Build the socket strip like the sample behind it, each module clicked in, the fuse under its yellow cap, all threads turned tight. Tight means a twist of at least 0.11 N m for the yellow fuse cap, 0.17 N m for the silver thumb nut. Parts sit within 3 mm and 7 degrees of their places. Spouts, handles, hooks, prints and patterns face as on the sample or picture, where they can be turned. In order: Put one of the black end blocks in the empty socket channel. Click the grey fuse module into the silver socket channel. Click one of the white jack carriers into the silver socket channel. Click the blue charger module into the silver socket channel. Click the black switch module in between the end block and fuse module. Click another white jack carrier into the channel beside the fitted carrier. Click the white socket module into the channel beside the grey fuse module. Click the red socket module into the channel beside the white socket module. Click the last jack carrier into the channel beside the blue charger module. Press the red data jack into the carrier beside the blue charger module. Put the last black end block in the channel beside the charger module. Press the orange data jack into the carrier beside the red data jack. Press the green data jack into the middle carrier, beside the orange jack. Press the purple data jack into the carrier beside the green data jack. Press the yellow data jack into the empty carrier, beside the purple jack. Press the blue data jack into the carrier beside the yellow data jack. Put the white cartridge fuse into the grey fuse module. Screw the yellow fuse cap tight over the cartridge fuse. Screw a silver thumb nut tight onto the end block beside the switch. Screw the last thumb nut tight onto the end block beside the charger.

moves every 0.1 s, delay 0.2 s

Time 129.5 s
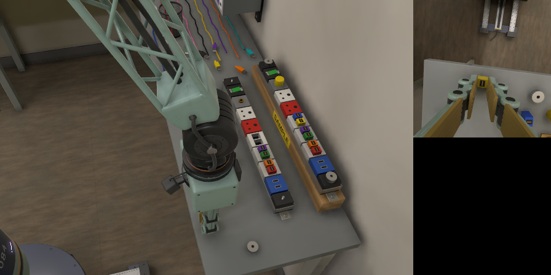C551 R502693346501600500476500597018e443506340

R513486523500483500500
R521480535500474500500
R525476543500468501500
R527477545500466500500
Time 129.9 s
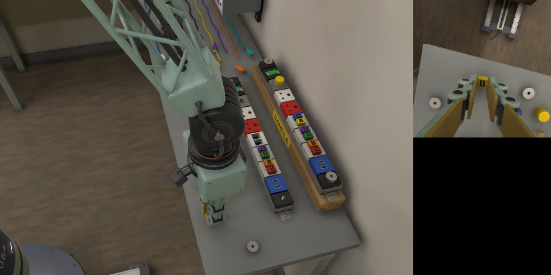C551 R505689352501600500460500591018e442505343

R527483546501465500500
R527490546502465499500
R527497546502465499500
R527499546502465499500
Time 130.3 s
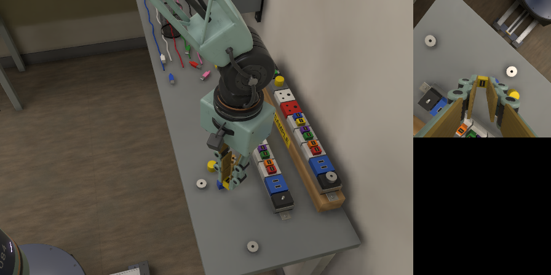C551 R516681371500600499421501562018e441506353

R527500546501465499500
R527501546501465499500
R526501544501466499500
R524503540502469499500
